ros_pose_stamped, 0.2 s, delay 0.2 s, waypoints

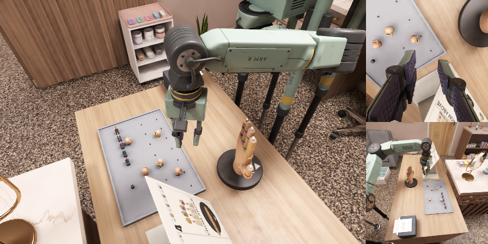R 642 264 190, 0 1 -100, -79 62 0, 29. Base. Camera 815 594 658, -30 -61 -74, -88 47 -3
pose: {position: {x: 0.6422, y: 0.2640, z: 0.1897}, orientation: {x: -0.438, y: 0.899, z: 0.003, w: 0.001}}
gripper: {position: 0.0292}
base: {forward: 0.0000, left: 0.0000, turn_left: 0.000}

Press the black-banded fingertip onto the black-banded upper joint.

pose: {position: {x: 0.6689, y: 0.2447, z: 0.0873}, orientation: {x: -0.423, y: 0.906, z: 0.000, w: 0.004}}
base: {forward: 0.0002, left: -0.0004, turn_left: 0.000}
